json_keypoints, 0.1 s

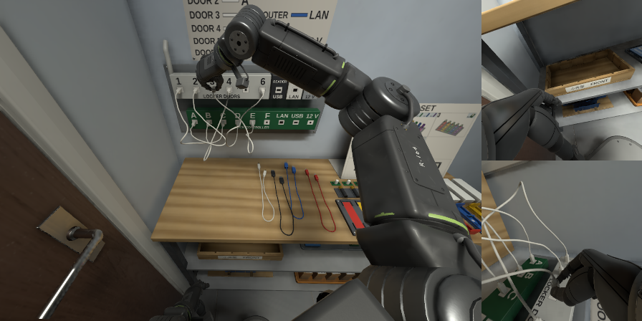R 640 -171 1174, 64 -30 -71, 42 91 -1, 2, tips 14 28 104, 14 47 105, 6 38 53, -9 36 47, -18 35 42. L 265 17 661, -23 -32 -92, -97 13 20, 81, tips 13 10 103, 18 -89 104, 3 -90 105, -11 -90 102, -24 -88 86. Base. Head -24 40. Camera 130 -35 1325, 70 -31 -64, -41 -91 0
{"right": {"points": [564.0, -135.2, 1259.9, 635.8, -180.9, 1174.5, 645.0, -160.8, 1174.4], "thumb": [13.6, 27.7, 104.3], "index": [13.9, 47.5, 105.3], "middle": [5.8, 37.5, 53.0], "ring": [-8.9, 36.1, 46.7], "little": [-18.4, 35.1, 42.5]}, "left": {"points": [292.9, 55.1, 771.3, 215.9, 23.5, 671.2, 313.6, 10.3, 650.9], "thumb": [12.7, 10.3, 103.3], "index": [17.7, -89.0, 104.3], "middle": [3.3, -89.5, 105.3], "ring": [-10.5, -90.1, 102.1], "little": [-23.7, -87.9, 85.7]}, "base": [0.0, 0.0, 0.000], "head": [-0.420, 0.699]}

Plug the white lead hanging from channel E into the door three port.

{"right": {"points": [585.6, -131.1, 1243.4, 658.6, -175.5, 1158.6, 666.9, -157.3, 1158.6], "thumb": [15.3, 38.6, 101.2], "index": [15.4, 37.5, 102.1], "ring": [-9.1, 36.3, 46.3], "little": [-18.1, 35.1, 42.4]}, "left": {"points": [293.0, 55.0, 771.3, 216.0, 23.5, 671.3, 313.7, 10.3, 650.9]}, "base": [0.1, 0.0, 0.000], "head": [-0.419, 0.699]}
